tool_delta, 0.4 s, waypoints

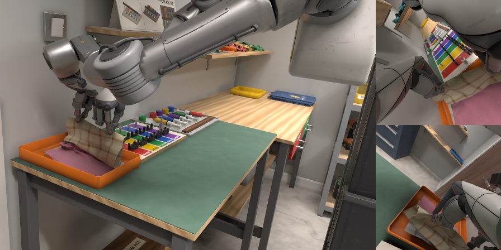R -203 316 879, -9 100 4, -45 -1 -89, 0, tips 15 31 134, 20 43 131, 7 49 68, -11 47 60. L -312 313 979, -20 97 10, -45 0 -89, 0, tips 17 -41 135, 18 -55 135, 7 -48 68, -11 -46 60. Base. Camera 434, 3 29 96, 99 -11 0

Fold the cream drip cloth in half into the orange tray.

R504513519498500500500t503529489i503483490m500499501r500500500 L507513519500500500501t504470487i506530484m500500500r500501501 B500500500
